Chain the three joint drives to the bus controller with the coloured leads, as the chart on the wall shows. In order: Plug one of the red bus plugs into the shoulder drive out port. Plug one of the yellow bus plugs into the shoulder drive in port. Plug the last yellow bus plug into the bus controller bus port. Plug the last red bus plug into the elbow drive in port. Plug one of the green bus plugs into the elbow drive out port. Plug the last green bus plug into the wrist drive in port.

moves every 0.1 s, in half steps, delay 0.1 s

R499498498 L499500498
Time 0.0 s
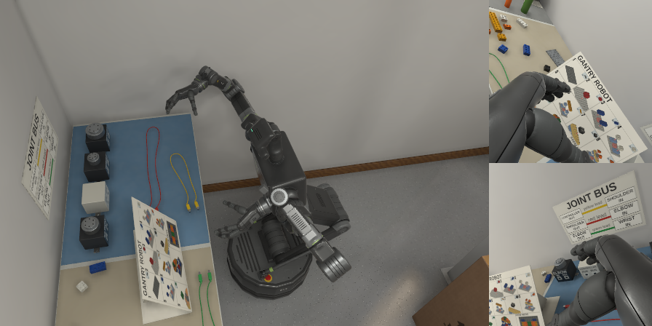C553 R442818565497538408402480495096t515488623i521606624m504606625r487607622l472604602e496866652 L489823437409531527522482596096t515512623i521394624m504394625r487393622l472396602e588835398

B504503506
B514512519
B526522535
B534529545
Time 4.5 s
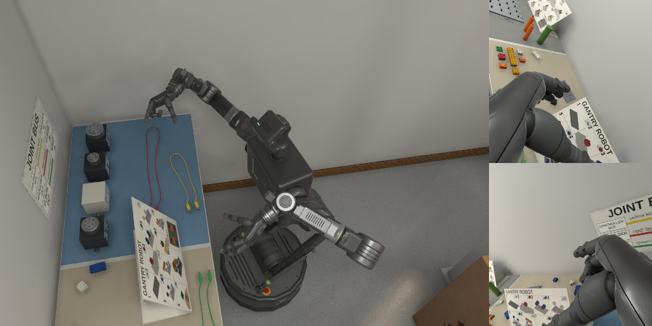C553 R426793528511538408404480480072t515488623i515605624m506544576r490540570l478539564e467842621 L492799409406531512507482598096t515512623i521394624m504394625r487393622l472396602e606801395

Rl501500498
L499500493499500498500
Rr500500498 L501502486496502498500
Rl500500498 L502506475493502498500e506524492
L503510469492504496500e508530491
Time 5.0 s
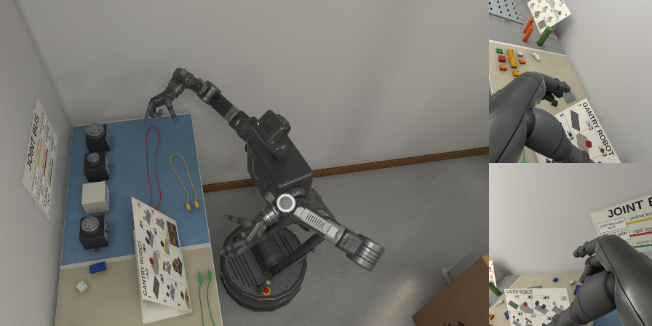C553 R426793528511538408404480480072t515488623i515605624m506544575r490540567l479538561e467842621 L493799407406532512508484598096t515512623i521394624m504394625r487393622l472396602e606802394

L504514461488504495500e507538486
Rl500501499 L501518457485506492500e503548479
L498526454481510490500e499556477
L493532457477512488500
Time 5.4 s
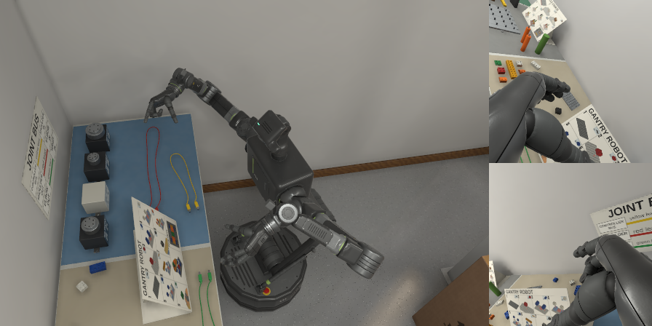C553 R426793528511538408404480480072t515488623i515605624m506544575r490540567l479539559e467842621 L493803400408537513511492599096t515512623i521394624m504394625r487393622l472396602e608810391

L486538462474516485500
L479546468473518483500e477564470
L470550476469522482500e467566467
L462552485465524483500e457562468
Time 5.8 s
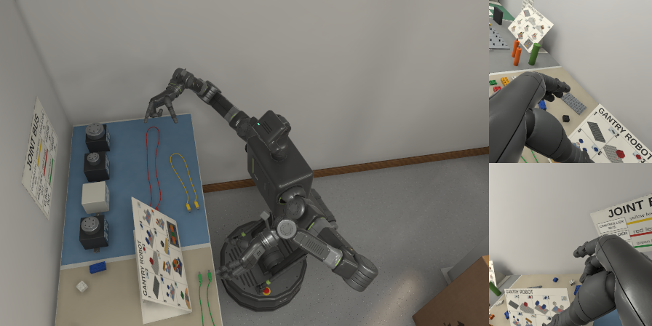C553 R426793528511538408404480480072t515488623i515605624m506544575r490540567l479539559e467842621 L491811393414548516523508597096t515512623i521394624m504394625r487393622l472396602e605822385

L453552497461528481500e448554465
R499500498 L447550508458530481500
L444548518456530479500e435540469
L444544523455530480500e433532473
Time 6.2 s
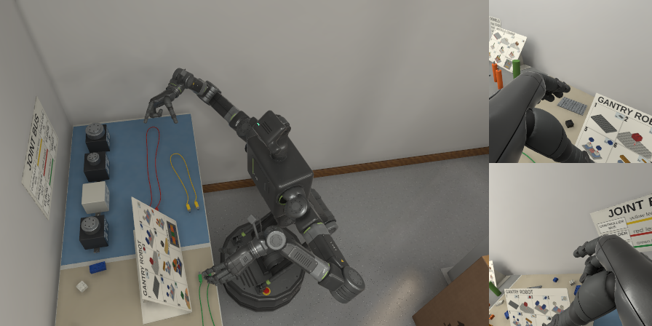C553 R426793528511538408404480480072t515488623i515605624m506544575r490540567l479539559e467842621 L482822393424563516543529585096t515512623i521394624m504394625r487393622l472396602e596833379

L445538531453530482500e434520477
L447534534453530484500e439508483
L453528534456528485500e442502486
L459524532460524486500e449500488
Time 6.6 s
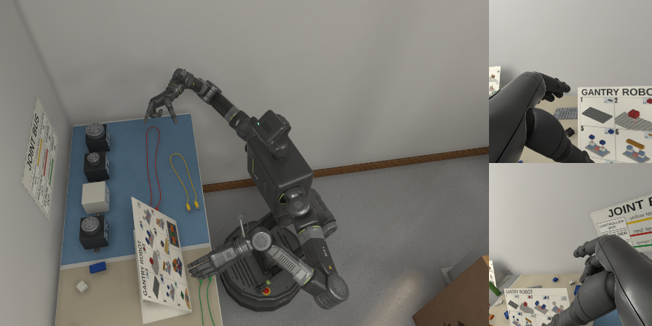C553 R426793528511538408404480480072t515488623i515605624m506544575r490540567l479539559e467842621 L472830399436576508564547562096t515512623i521394624m504394625r487393622l472396602e583838375

L465518529464520488500e453498490
L472514523471516493500e466496494
L480510517478512495500
L489506509486508496500
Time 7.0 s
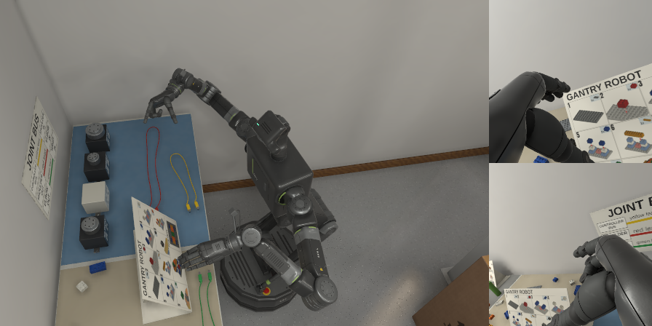C553 R426793528511538408404480480072t515488623i515605624m506544575r490540567l479539559e467842621 L465834404442581498574554541096t515512623i521394624m504394625r487393622l472396602e573838373

hold
L500500500
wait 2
R496522495507500499500t500504501i500491502 L495508497t500497501i500503501m500504500r500504500l500503502
R492546491513502500500t500509501i500486501 L491516495t500491501i500509501m500509500r500510500l500507504
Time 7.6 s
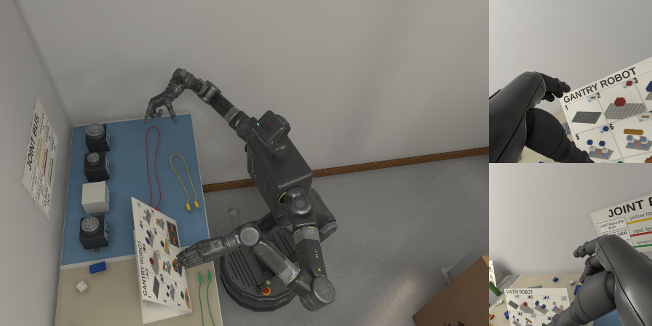C553 R426793528511538408404480480072t515488623i515605624m506544575r490540567l479539559e467842621 L465835405443582496576554536096t515512623i521394624m504394625r487393622l472396602e571838373

R487574485519502497500t500511501i500484501 L485526492t500488501i500511501m500512500r500512500l500509505
R483588483522502498500t500513500i500488500 L484532490t500489500i500512500m500512500r500512500l501509504
R481598480526502497500t500512500i500488500 L480540488t500489500i500511500m500512500r500512500l501510504
R481600480527502498500t500513500i500487500 L477544488t500488500i500511500m500512500r500512500l500509502
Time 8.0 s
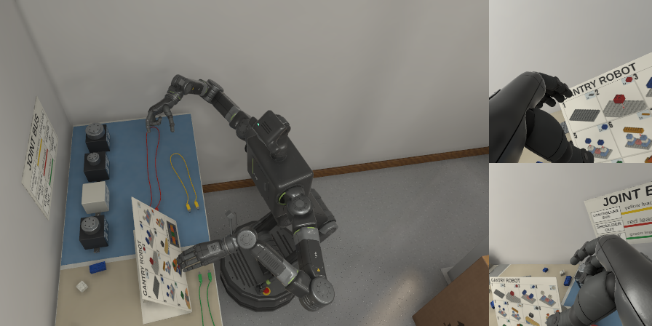C553 R424806526511548413404484479052t515499624i515588625m506544575r490540567l479539559e470842623 L462839404443582496576554536080t515500624i521406625m504406625r488405622l472405607e571839373

R482602479527502498500t500513500i500488500 L474548488t500486500i500512500m500512500r500512500l500510501
R481602480526502497500t500512500i500488500 L476548486t500488500i500511500m500512500r500512500l500512500
R482602479526502497500t500510500i500495500 L476548486t500489500i500512500m500512500r500512500l500512500
R482602479527502498500t500509500i500495500 L476548486498500501500t500491500i500505500m500507500r500505500l500506500
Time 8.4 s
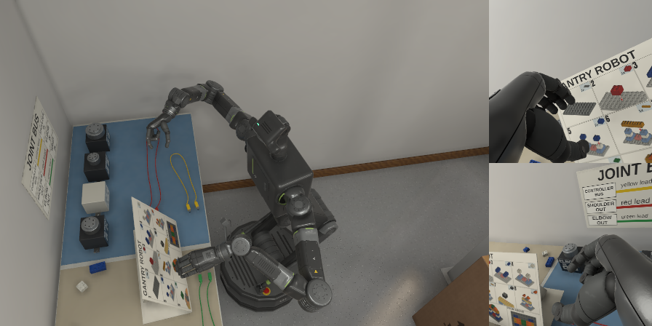C553 R420827522511562423403489478029t515515624i515574625m506544575r490540567l479539559e470844623 L457849401443582496576554536051t515486624i521420626m504420625r488420622l473418609e569843373

R482602479527502498500t500501500i500499500 L474548488t500498500i500506500m500505500r500505500l500505500
R482602479527502498500t501506499i501489498m500500498r500501498 L474548488t500498500m500503500r500503500l500503500
R482602479526502497500t500501500i500498500m500500499r500500499 L476546486i500502500m500501500
R482600479526502497500t500504500i499499500 L477544488t501488498i500506499m500503499
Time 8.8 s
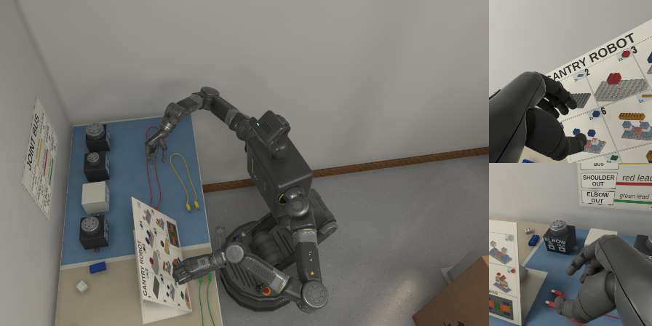C553 R416849518512575435403495477020t515521624i516568625m507544574r490540566l479539559e465851618 L452859399443582495576555536036t515480624i521429626m504429625r488428622l472426609e567847373

R483600480526502497500t500503500i500499500 L481540490t500499500i500501500m500501500
R483594480526502499500t501516497i502485496m500500498r500501498l500500498 L484532490t500492498i500505499m500503499e493508501
R487578485520502499500t500501500i500499500m500500501r500500501l500500501 L489524493t499504501i500498501m500500501
R490558488516502500500i499505501r500500501 L491516495i500498500m500499500
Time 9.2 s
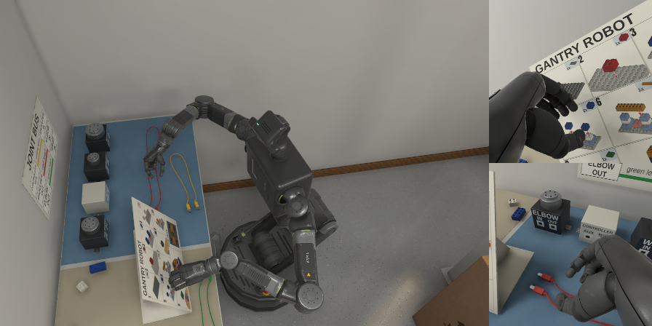C553 R412869515513585449402502478011t516527624i516562624m507544573r490540565l479539559e460858612 L448867397443582496576555536028t515474624i521432625m504431625r488430622l472427609e565850373

R498532494l500500501 L496510498t500504501
R500510497
hold
hold
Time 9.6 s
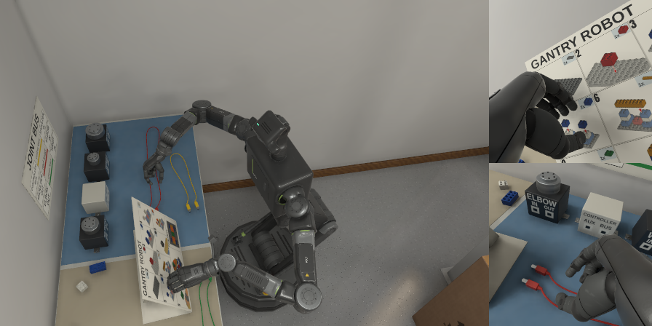C553 R411878513513588455402503479015t515526624i515567625m507544575r490540566l478539559e459862609 L446870396443582495576555536032t515476624i521430625m504430625r488430622l472427609e564851373

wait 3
R501496502
L501496502
hold
hold
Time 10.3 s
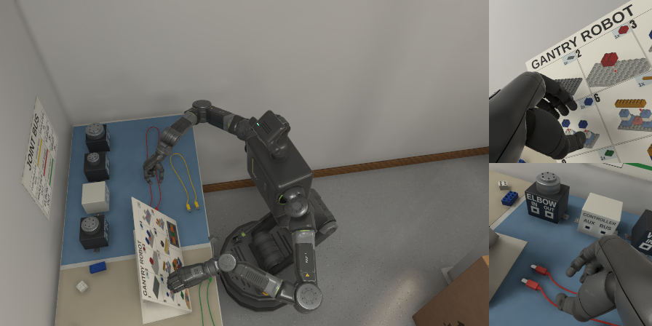C553 R411877513513588455402503479015t515525624i515567625m507544575r490540566l478539559e459861609 L447869396443582495576555536032t515476624i521430625m504430625r488430622l472427609e564851373

hold
R500514484500502500500
R502532467500504500500
R500550448502504499500
R500558440500506500500
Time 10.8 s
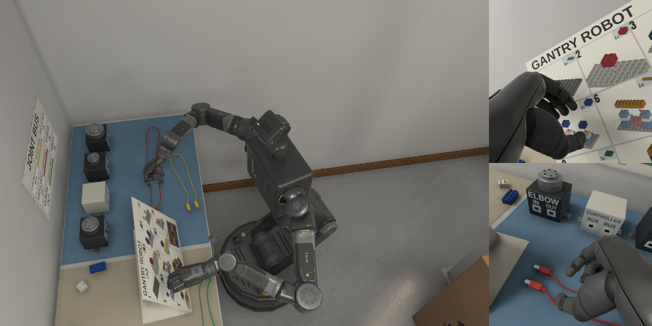C553 R411881509512588454402503480015t515525624i515567625m507544575r490540566l478539559e458864606 L447869396443582495576555536032t515476624i521430625m504430625r488430622l472427609e564851373

R498564439500506500500
R499564443500506500500
R501556457
R504548473
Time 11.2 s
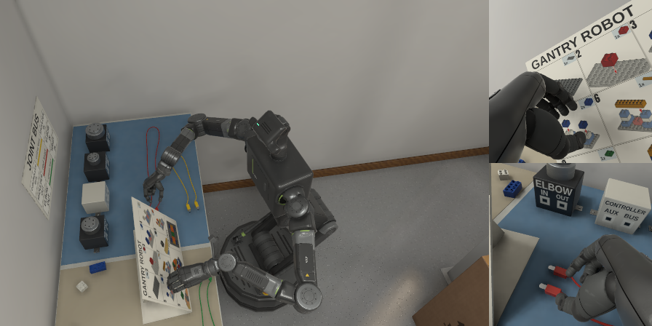C553 R410894497511588454401504484015t515525624i515567625m507544575r490540566l478539559e455873596 L446869396443582495576555536032t515476624i521430625m504430625r488430622l472427609e564851373

R503538487
R504532492498502501500
R502528496
R502526496
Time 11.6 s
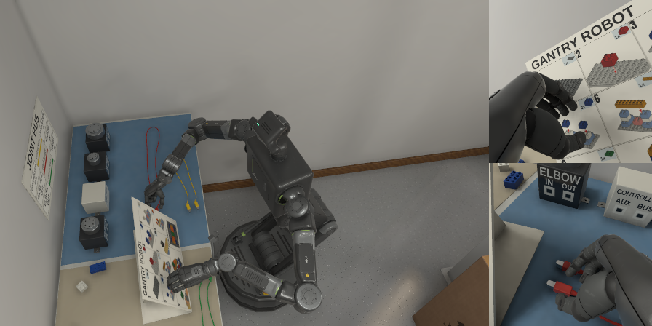C553 R410902494510588454401504485015t515525624i515567625m507544575r490540566l478539559e456877593 L446869396443582495576555536032t515476624i521430625m504430625r488430622l472427609e564851373

R502516499
hold
hold
hold
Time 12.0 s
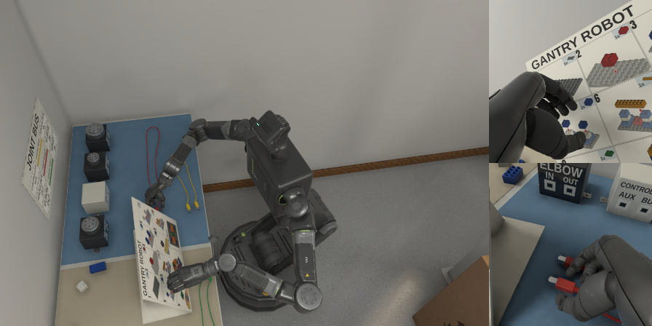C553 R411905494510588454401504485015t515525624i515567625m507544575r490540566l478539559e456879593 L447869396443582495576555536032t515476624i521430625m504430625r488430622l472427609e564851373

hold
R500500500
R500504500
hold
R501504502
R501502502
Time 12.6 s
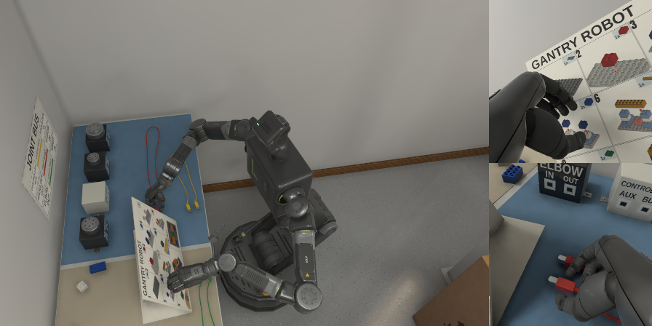C553 R410906494510588454401504485015t515525624i515567625m507544575r490540566l478539559e457879593 L447869396443582495576555536032t515476624i521430625m504430625r488430622l472427609e564851373

R501504502
R501504502
R501504502
R501504502
